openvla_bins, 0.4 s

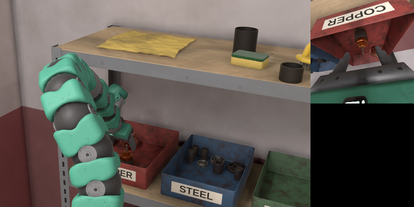R -116 143 1444, 20 58 79, -92 -18 35, 76. Camera 1835, 3 -93 -38

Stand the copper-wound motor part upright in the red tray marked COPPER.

107 129 71 128 128 128 176
